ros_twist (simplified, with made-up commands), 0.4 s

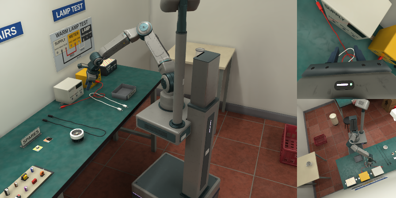R 621 180 97, 38 15 -91, 76 -61 21, 46. Base. Camera -768 1281 1008, 53 -68 -51, -79 -61 -1

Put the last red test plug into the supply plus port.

twist: {linear: {x: -0.047, y: 0.160, z: 0.011}, angular: {x: -0.37, y: 0.25, z: 0.51}}
gripper: {position: 0.046}
cmd_vel: {linear: {x: 0.000, y: 0.000}, angular: {z: 0.000}}
